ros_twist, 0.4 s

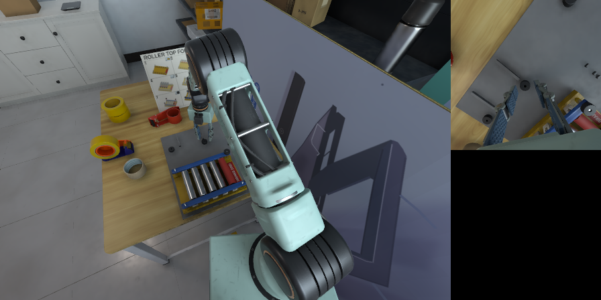R 583 198 58, 1 0 -100, -25 -97 0, 44. Camera -6 131 734, 59 -3 -80, -6 -100 0

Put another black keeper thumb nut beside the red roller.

twist: {linear: {x: -0.003, y: 0.006, z: -0.027}, angular: {x: -0.02, y: 0.00, z: -0.02}}
gripper: {position: 0.044}
